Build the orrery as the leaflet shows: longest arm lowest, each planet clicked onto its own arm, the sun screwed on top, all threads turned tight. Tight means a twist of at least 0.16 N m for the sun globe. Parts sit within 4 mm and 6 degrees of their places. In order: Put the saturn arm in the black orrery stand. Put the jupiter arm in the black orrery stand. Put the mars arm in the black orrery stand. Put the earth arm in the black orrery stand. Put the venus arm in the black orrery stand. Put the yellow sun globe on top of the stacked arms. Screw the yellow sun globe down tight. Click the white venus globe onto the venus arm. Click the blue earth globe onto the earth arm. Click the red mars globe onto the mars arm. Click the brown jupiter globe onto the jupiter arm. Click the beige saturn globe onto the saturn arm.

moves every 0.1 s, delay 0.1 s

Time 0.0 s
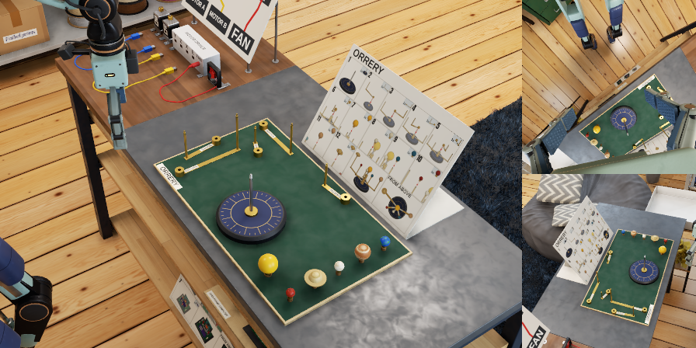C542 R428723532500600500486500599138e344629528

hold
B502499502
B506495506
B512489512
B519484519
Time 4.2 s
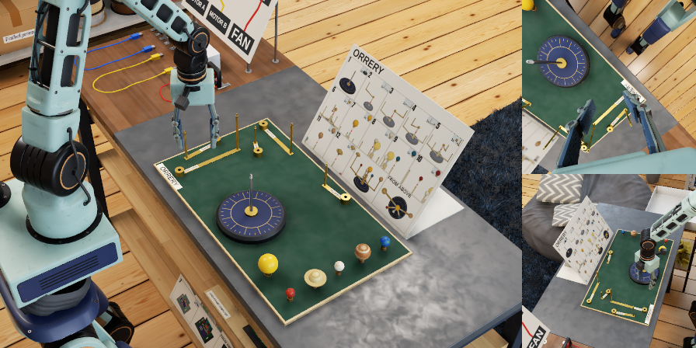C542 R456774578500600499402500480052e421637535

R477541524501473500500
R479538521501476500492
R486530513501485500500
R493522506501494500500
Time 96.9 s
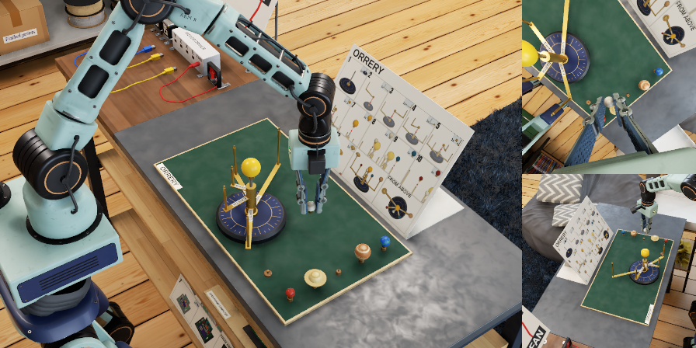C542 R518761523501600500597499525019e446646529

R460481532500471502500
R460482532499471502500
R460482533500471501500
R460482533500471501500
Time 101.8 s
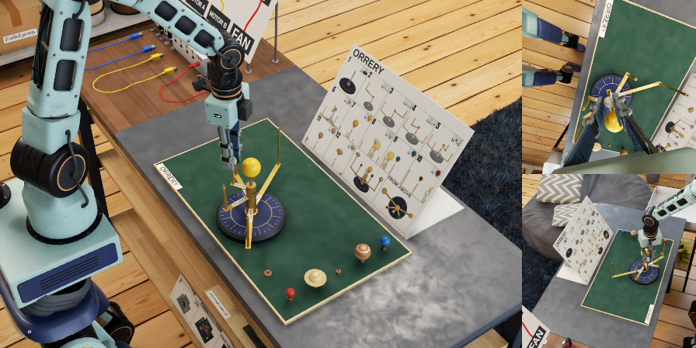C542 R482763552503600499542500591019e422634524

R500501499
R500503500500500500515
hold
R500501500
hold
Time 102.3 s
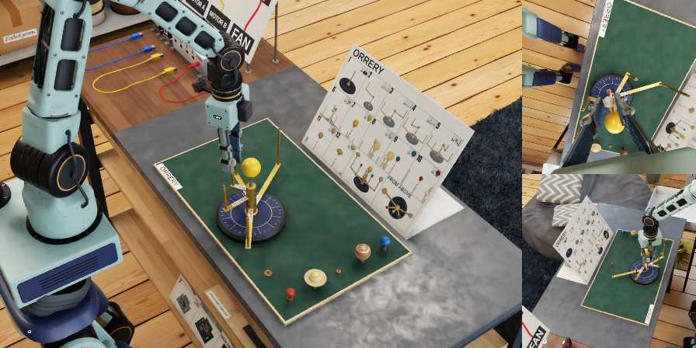C542 R482764552503600499542500591034e422634524

hold
hold
R500492500
R500482500500500501500
R501469499500497501500
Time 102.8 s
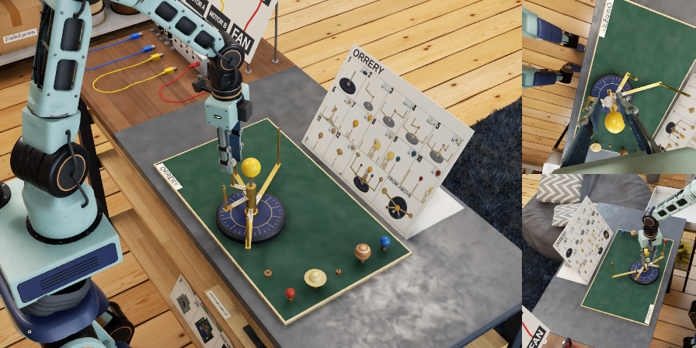C542 R482761552503600499542500591034e421633522

R505463498500494501500
R520475493500491501500
R536493488500488501500
R546510485500488501500
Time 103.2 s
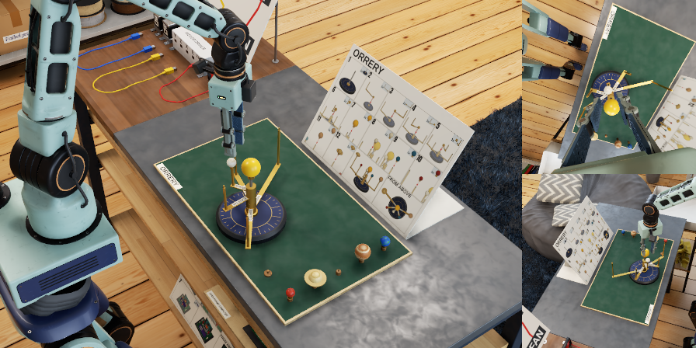C542 R488749550502600499532500595034e422633520

R547518484500490501503
R545520483500491500500
R545521483500491500500e537520515
R545521484500491500500
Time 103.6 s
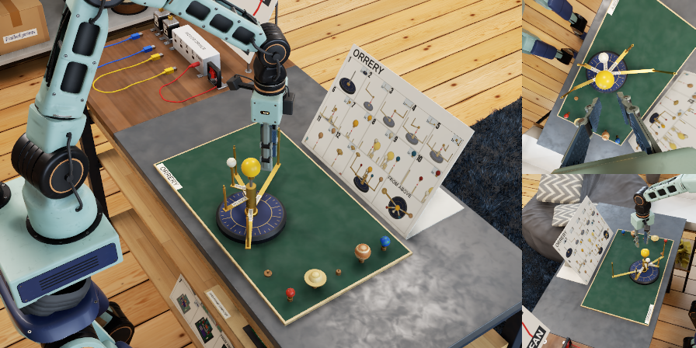C542 R508756543500600500517500598037e438641527

R546521485500491499500
R547521484500490499500
R546520484500490499500
R546521484500491499500
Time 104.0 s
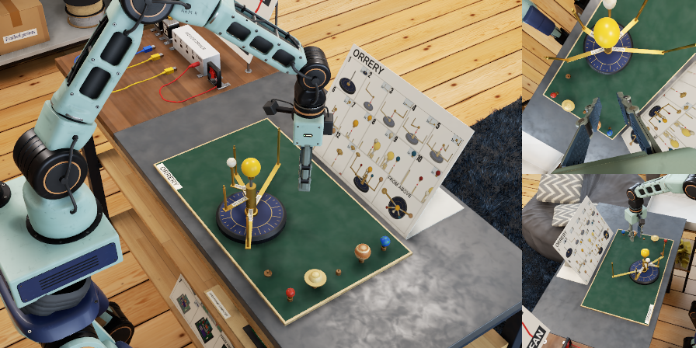C542 R530766535499600500501500600037e455652528

R546521484500491499500
R545521484500491499500
R545520485500491499503
R545520485501491499500
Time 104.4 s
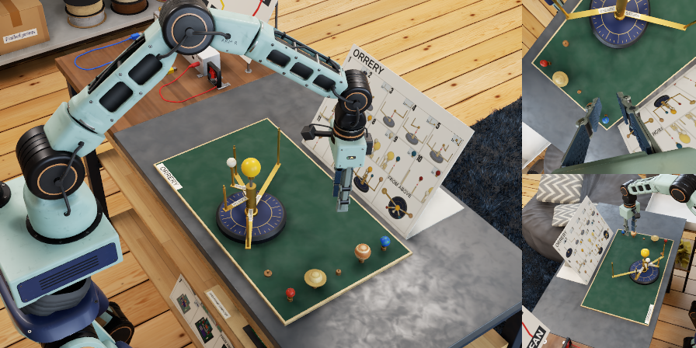C542 R550775528499600499488501599037e472668524

R544521485501491498500
R540525486500492498500
R533528490500493499500
R519526495500496499500
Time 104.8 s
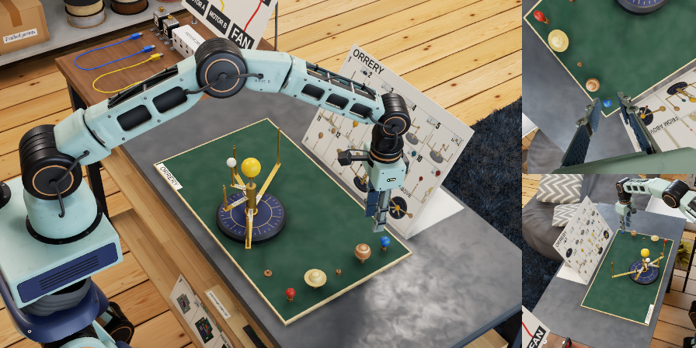C542 R567786523499600500476500597040e484689518

R508520497
R502510500
hold
hold
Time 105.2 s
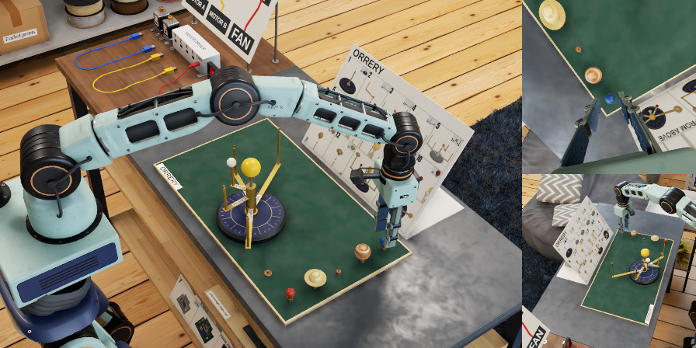C542 R569791522500600500474500597040e486693517

hold
hold
hold
hold
R502507501
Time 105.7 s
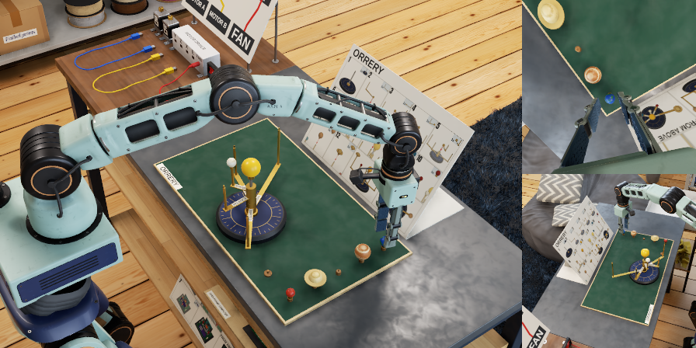C542 R569791522500600500475500597040e486693517

R503513502
R502516502
R501513501
R500508500
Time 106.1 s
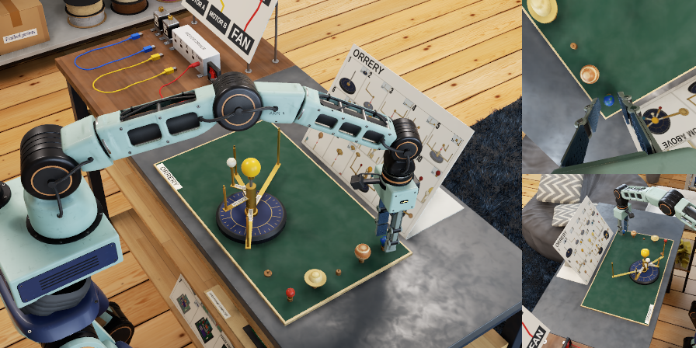C542 R570797523500600500475500597040e487698517

hold
hold
R500500500500500500460
hold
hold
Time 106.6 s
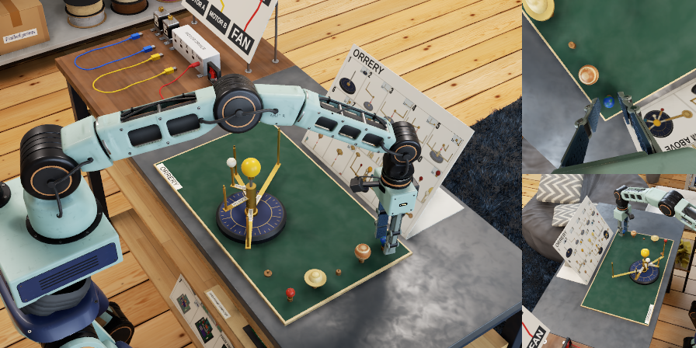C542 R570797523500600500475500597038e487698517

hold
hold
hold
hold
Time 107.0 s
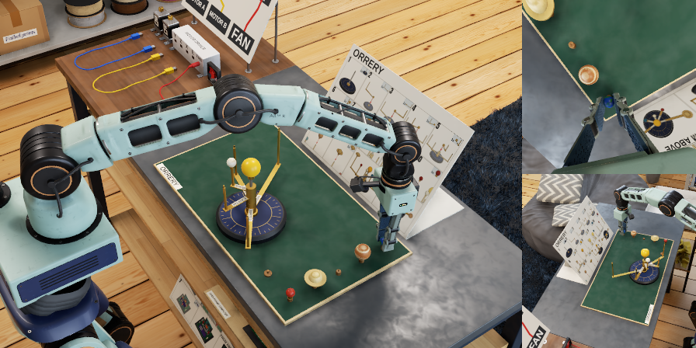C542 R570797523500600500475500597021e487698517

hold
R500494500
R500486501
R498476501500504500500
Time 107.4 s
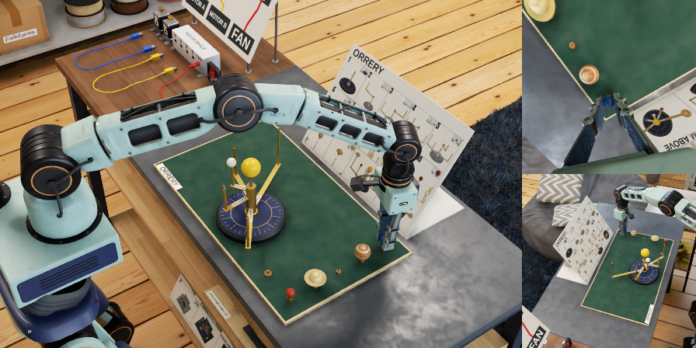C542 R570795523500600500475500597021e487697517

R493470501500509500500
R480472502500514500500
R467477504500516500500
R457479505500517501500
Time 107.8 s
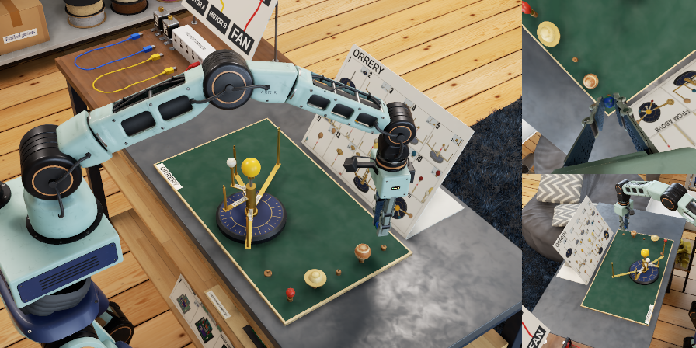C542 R562783524501600500493500600021e480680521

R453480506500517501500
R452481505500517501500
R451481506500517501500e464462513
R452481506500517501500
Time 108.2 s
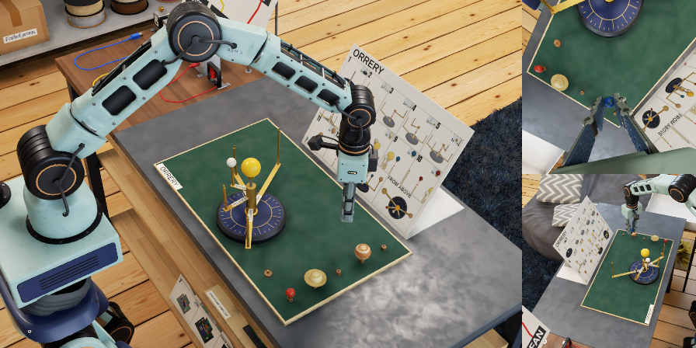C542 R538774527501600500522499598021e465660526

R451481506500517502500
R452481506499517502500
R452481506499518501500
R451481507500518501500
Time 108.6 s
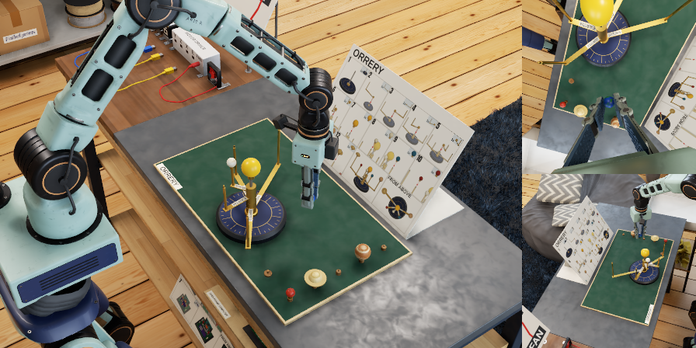C542 R517766529501600500546499589021e447646528

R452481506500517501500
R453481506500517502500
R452481507500517502500
R452481506500517501500
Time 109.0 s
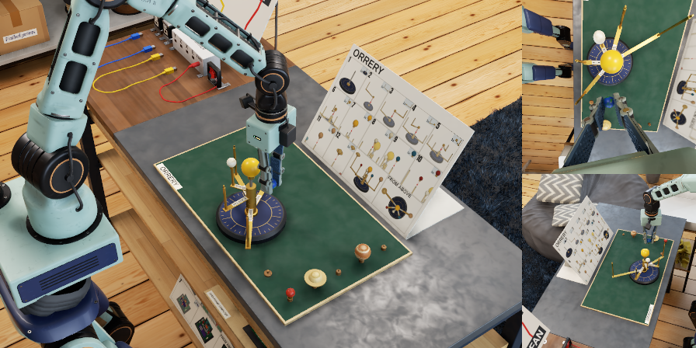C542 R499758532501600501565499576021e429636523

R453483506500517501500
R460492505499515501500
R468502504499512502500
R481511503500507501500
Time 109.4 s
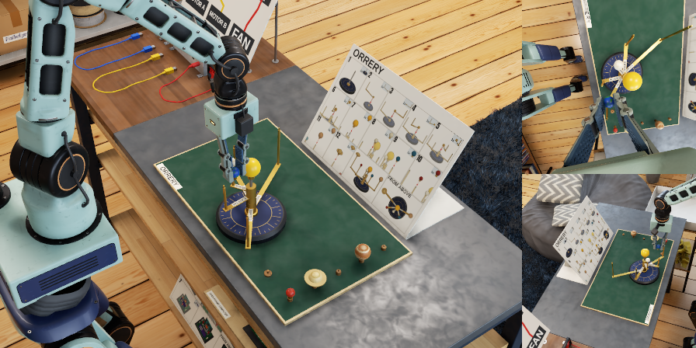C542 R481755534500600500580500560021e415630513

R493515501
R498510500
R500504500
R500500500
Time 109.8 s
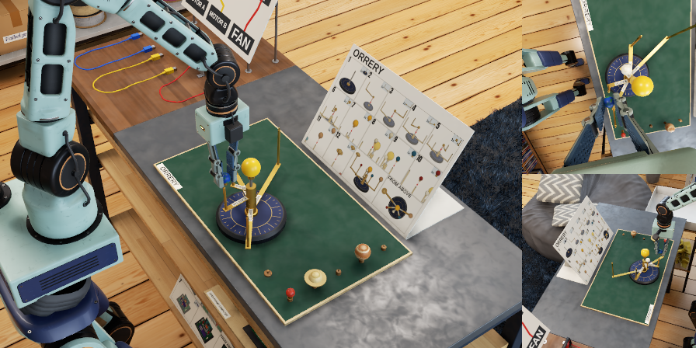C542 R479759534500600500581500558021e416630515

hold
hold
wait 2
R498502504
R497504507501500499500
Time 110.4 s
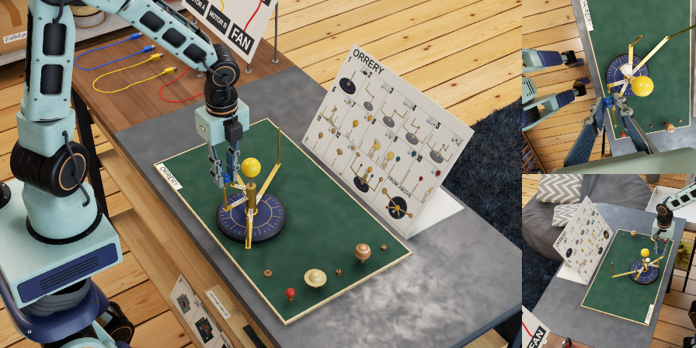C542 R479759535500600500581500558021e416631515

R497505506501500498500
R498504503
R500503501
R500504500
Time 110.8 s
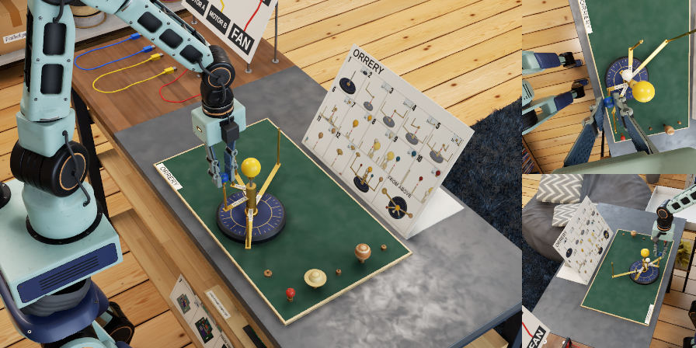C542 R478761536502600501581498558021e416631516

R500504500
R500504500
R500504500
R500504500501500499500
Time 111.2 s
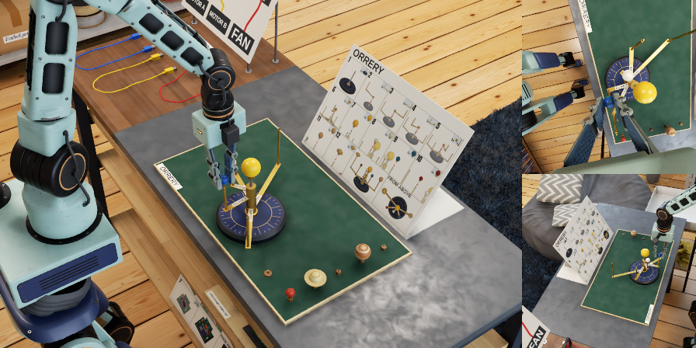C542 R478763536502600501581498558021e417631517

R500505500
R499503499501500499500
R500503500
hold
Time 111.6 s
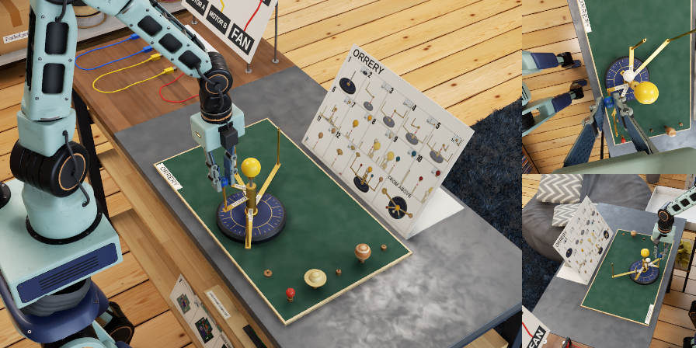C542 R478764536503600502581496558021e417631516

hold
R500504500500500499500
R500505500501500499500
R500506500501500499500
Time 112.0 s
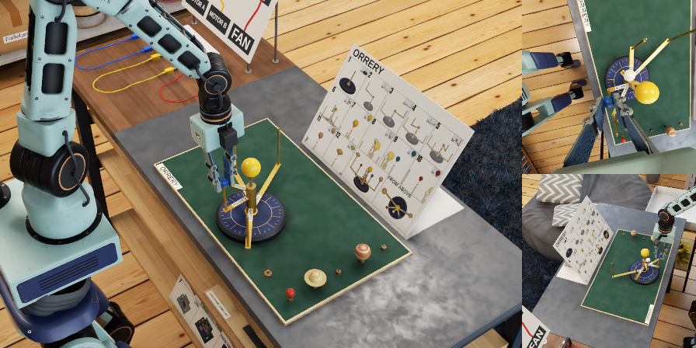C542 R477764536504600503581495558021e417631516

R500508500501500499500
R499509500
R500509501501500499500
R500509501
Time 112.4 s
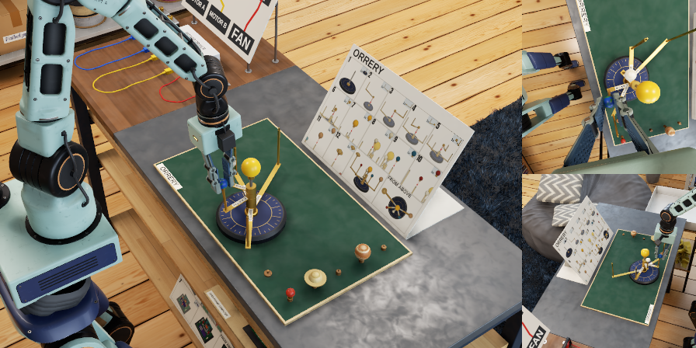C542 R477765535506600504581493558021e417631515

hold
hold
hold
R501505502499500501500
R502501502498500502500
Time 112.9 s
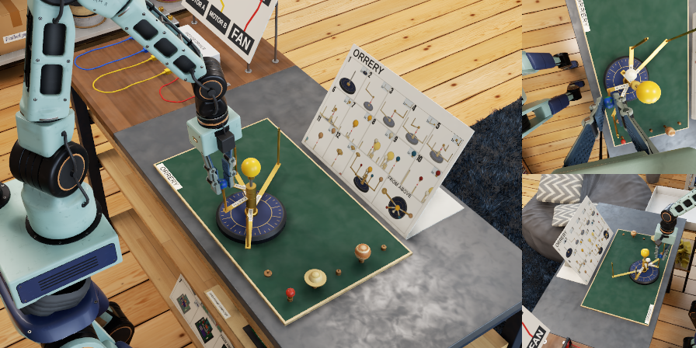C542 R477765536505600504581494558021e417631516

R502499502498500502500
R502497502498500502500
R501496501
R501495501500499500500
